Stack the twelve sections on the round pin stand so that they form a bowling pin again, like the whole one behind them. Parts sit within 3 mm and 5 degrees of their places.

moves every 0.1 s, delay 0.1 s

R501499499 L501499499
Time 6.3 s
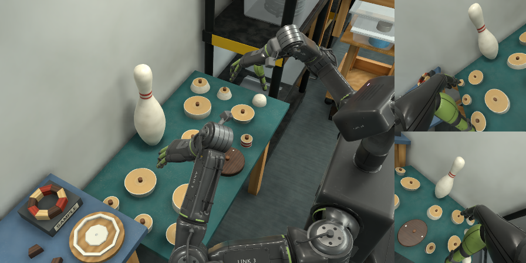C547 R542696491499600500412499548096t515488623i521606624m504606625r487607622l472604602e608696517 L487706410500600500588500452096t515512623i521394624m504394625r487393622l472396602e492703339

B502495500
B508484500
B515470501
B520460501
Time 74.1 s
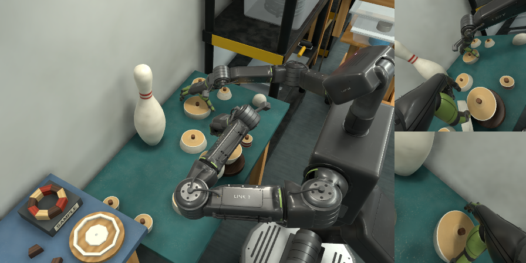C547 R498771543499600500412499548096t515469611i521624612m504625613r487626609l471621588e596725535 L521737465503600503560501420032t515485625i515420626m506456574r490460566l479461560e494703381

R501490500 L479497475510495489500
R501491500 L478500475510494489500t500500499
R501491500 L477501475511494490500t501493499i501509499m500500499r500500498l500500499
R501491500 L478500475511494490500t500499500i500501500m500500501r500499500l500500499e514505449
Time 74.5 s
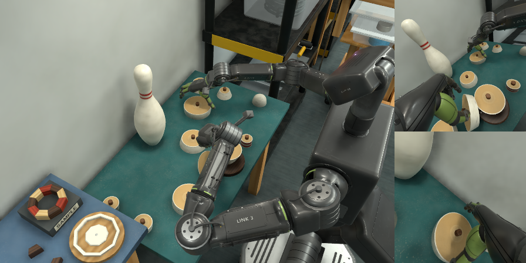C547 R498767543499600500412499548096t515469611i521624612m504625613r487626609l471621588e596723535 L512736455518596519566502425029t515484624i515424626m506456574r490460566l479461560e495708359

R501491500 L479499475510495489500i500499500m500500501r500500501l500501500
R501491500 L480502476510495489500m500500501r500500501l500500501
R501490500 L481509478510494490500
R501492500 L484517482510494490500
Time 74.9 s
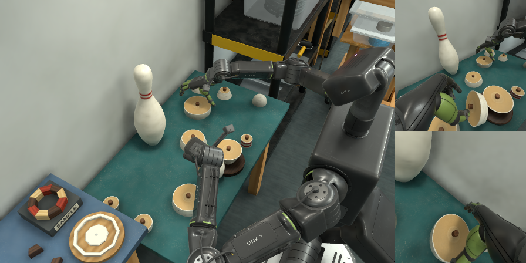C547 R498764543499600500412499548096t515469611i521624612m504625613r487626609l471621588e596722536 L502737445531588535573502431027t515482625i515424625m506456575r490460566l479461560e502710337

R500492500 L490522489510495491500
R500492500 L496523495508496492500
R500493500 L501520500504497495500
R501495500 L504516502502499498500
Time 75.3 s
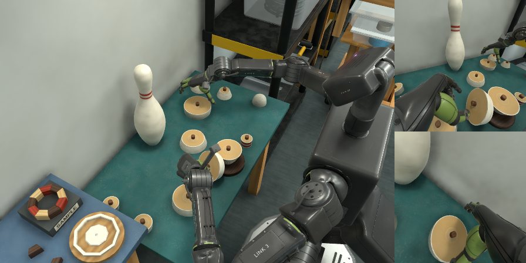C547 R498761543499600500412499548096t515469611i521624612m504625613r487626609l471621588e595721536 L499746441540578548577500437027t515482625i515424625m506456575r490460566l479461560e509714327

R501496500 L504512502
R501497500 L503508501
R501498500 L502504501
L502502501
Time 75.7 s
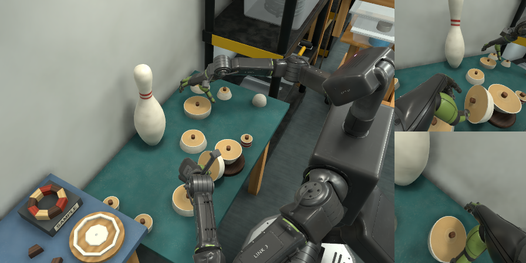C547 R498759543499600500412499548096t515469611i521624612m504625613r487626609l471621588e595720537 L500751442540577549578500437027t515482625i515424625m506456575r490460566l479461560e510716327

hold
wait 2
Rt500501501i499499501m500497501
Rt500505505i497494506m500477505r500486505l500497504
Rt502511508i495487509m501438493r500447504l502471517
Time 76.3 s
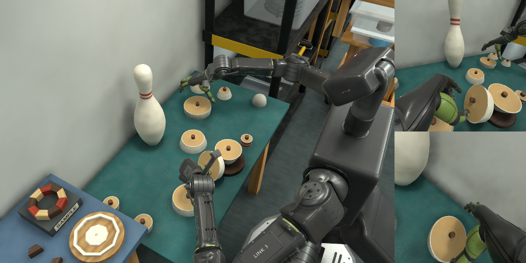C547 R498759543499600500412499548096t515469612i521624612m504623613r487625609l471621588e595720537 L500752443540577549578500437027t515482625i515424625m506456575r490460566l479461560e510717327

Rt501515510i495486509m502428471r502421477l506434509
Rt499514508i497486507m502446462r502434457l508424477
Rt500509505i499492504r503466455l506448459
Rt499505502l503482465
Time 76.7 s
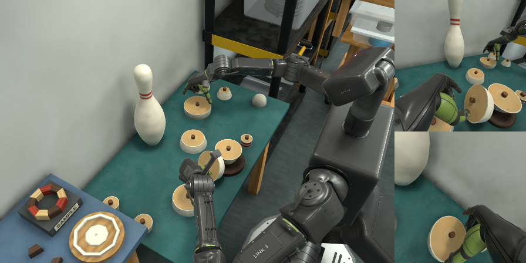C547 R498759543499600500412499548078t515485622i515608623m506547585r489544582l477545587e595720537 L500752443540577549578500437027t515482625i515424625m506456575r490460566l479461560e510717327

Rt500502501m500498493l501498484
Rm500499495r500500498 Lt500497500i500502500
Rr500500499l500500496 L500500501500501500500t500495499i500504499m500500499l500500499
Rl500500498 L499501502501503500500t500498500i500501500
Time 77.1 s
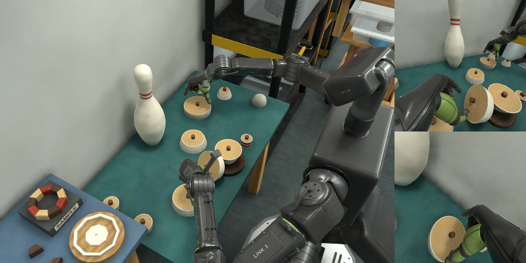C547 R498759543499600500412499548071t515488623i515605624m506544575r490540567l479538562e595720537 L500752443540577549577500437026t515481625i515425625m506456575r490460566l479461560e510717327

Rm500500499r500500499 L499503505501507499500t500494499i500505499r500500499
L500505508501511498500t500501500i500500501
L500507510502513497500l501500500e492502514
L500509511503514497500
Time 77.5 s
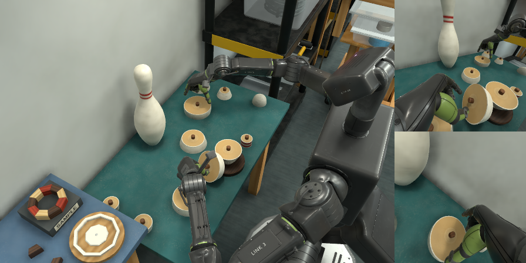C547 R498759543499600500412499548071t515488623i515605624m506544574r490540566l478539560e595720537 L500754445548575545569499427021t515478624i515427625m506456574r490460566l478461559e508718330

L501509510503514498500r500500501
L503509509502513498500
L505508509501508499500
L507509508501503500500
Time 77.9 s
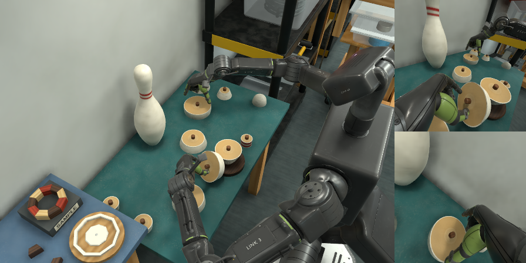C547 R498760543499600500412499548071t515488623i515605624m506544574r490540566l478539560e595720537 L501758450559572537553500415023t515480624i515426626m506456574r490460566l479461559e506721337

L507509505500501500500
L506507503
L505504502
L503502501
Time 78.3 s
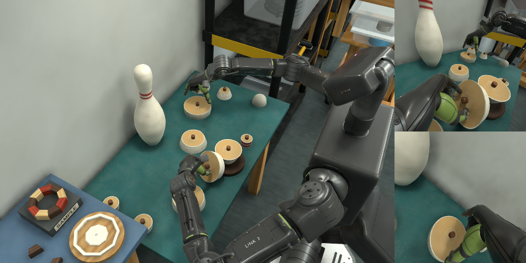C547 R498759543499600500412499548071t515488623i515605624m506544574r490540566l478539560e595720537 L503762452560572536552500414023t515480624i515426626m506456574r490460566l479461559e505724340

L501501500
hold
hold
L501498500501499501500t500498500i500504499
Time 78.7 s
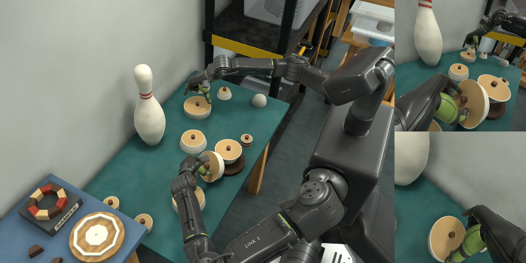C547 R498759543499600500412499548071t515488623i515605624m506544574r490540566l478539560e595720537 L504763452560572536552500414023t515480624i515426626m506456574r490460566l479461559e505725340

L501498500502498501500t500496500i500507499
R501498499 L501498500t500496500
L501498500t500496500
L501498501t500497500m500500501
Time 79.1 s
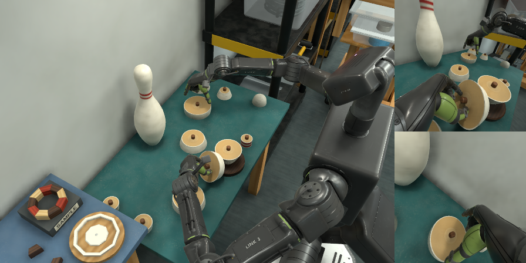C547 R498759543499600500412499548071t515488623i515605624m506544574r490540566l478539560e595720537 L504762452559571538553501415017t515476624i516432625m506456574r490460566l479461559e506725339

R501499500 Lt500499500
Lt500492498i500508498m500500499r500500498l500500499
Lt501485496i502516496m500500497r500500497l500500497
Lt502480494i503519494r500500497
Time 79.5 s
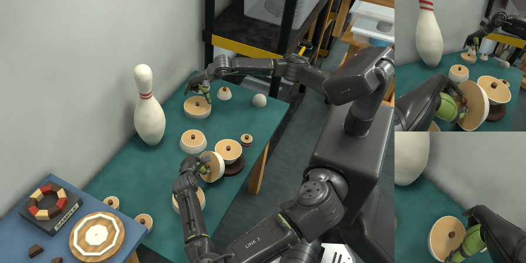C547 R498759543499600500412499548071t515488623i515605624m506544574r490540566l478539560e595720537 L504762453559571538553501415010t515471623i516437624m506457574r490460565l479461559e506725339

L501499500t500501501i500497501m500500501r500500501l500500501
L502499500t500496499i500502499m500500499r500499500l500500501
Lt500494499i500504499m500500497r500500497l500499498
L502500500t500497499i500503499m500500497r500500497
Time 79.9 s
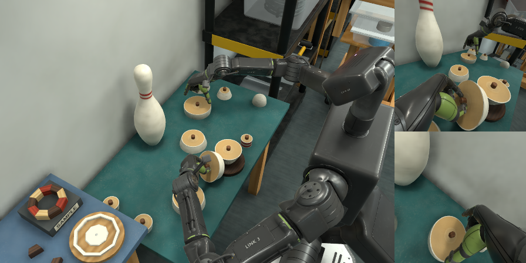C547 R498759543499600500412499548071t515488623i515605624m506544574r490540566l478539560e595720537 L504762453559571538553502415004t515467623i516440624m506457572r490460564l479461558e506725339

Lt501498500i500502500m500500497r500500497
Lt500499500i499500500m500500497r500500497l500499498
L502500501t500501501i499499501r500499498
Li499498501l500500499
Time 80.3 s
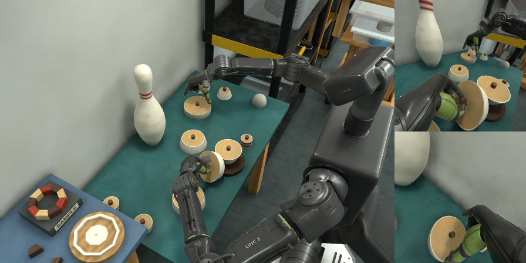C547 R498759543499600500412499548071t515488623i515605624m506544574r490540566l478539560e595720537 L504762453559571538553502415005t515468623i516440624m506456568r490460560l478459554e506725339

Li500500501m500500501r500499501l501501501
Lt501493498i501506498
Lt501485495i502513495m500499500r499499500l501500500
Lt502482494i503516494m500499498r499499498l500499498
Lt502482494i503516494m500500497
Lm500500497r500499497l500500498
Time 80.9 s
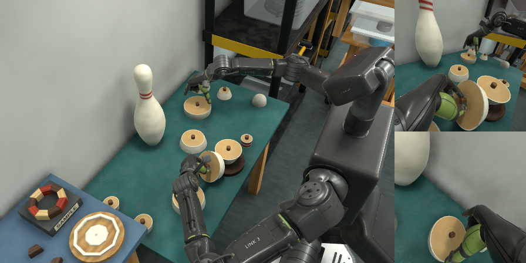C547 R498759543499600500412499548071t515488623i515605624m506544574r490540566l478539560e595720537 L504762453559571538553501415004t515467623i516441624m507456567r490458560l479460554e506725340

Lt502482494m500500497l500499498
Lm500499498r500499498
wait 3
L502499500
L501498500499500502500
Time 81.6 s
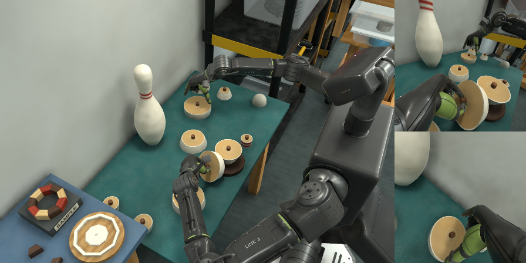C547 R498759543499600500412499548071t515488623i515605624m506544574r490540566l478539560e595720537 L504762453559571538553501415003t515466623i517441624m507455563r490457557l478458551e506725340

L500496500498500504500
L499493500496500506500
L499492499494500509500
L499490499493500512500
